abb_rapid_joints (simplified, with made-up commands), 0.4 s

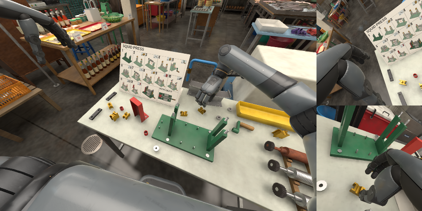R joints 72 45 -59 73 118 -104 -91, 559 -141 887, -6 -8 -99, -76 65 0, 40, tips 17 19 123, 26 75 125, 6 75 125, -15 75 121. L joints -22 85 67 123 97 -97 25, 395 435 1159, 0 0 -100, -100 0 0, 96, tips 17 13 122, 29 -106 123, 6 -107 125, -18 -107 121. Torso joints 563. Base. Head 14 50. Camera 125 19 1313, 62 16 -77, 25 -97 0
T_ROB_R: MoveAbsJ [72.3,44.7,-58.9,73.0,117.9,-104.2,-90.7], v10, fine, tool0;
T_ROB_R: g_MoveTo 39.7;
T_ROB_R: Set_thumb [17.1,18.6,123.4];
T_ROB_R: Set_index [26.1,74.7,124.5];
T_ROB_R: Set_middle [5.6,74.7,125.1];
T_ROB_R: Set_ring [-15.1,74.9,121.2];
T_ROB_L: MoveAbsJ [-22.0,84.9,67.1,123.2,97.0,-96.8,25.0], v10, fine, tool0;
T_ROB_L: g_MoveTo 96.0;
T_ROB_L: Set_thumb [16.9,12.7,121.9];
T_ROB_L: Set_index [29.1,-106.0,123.5];
T_ROB_L: Set_middle [5.6,-106.9,124.6];
T_ROB_L: Set_ring [-18.0,-107.0,121.0];
Set_torso [563.1];
Set_base [0.0,0.0,0.0];
Set_head [14.3,50.2];

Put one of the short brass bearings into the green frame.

T_ROB_R: MoveAbsJ [71.7,44.5,-59.0,73.2,117.4,-103.6,-90.8], v10, fine, tool0;
T_ROB_R: Set_thumb [17.2,18.5,123.4];
T_ROB_R: Set_index [25.9,74.9,124.3];
T_ROB_R: Set_middle [5.6,74.3,124.6];
T_ROB_R: Set_ring [-15.5,74.7,121.2];
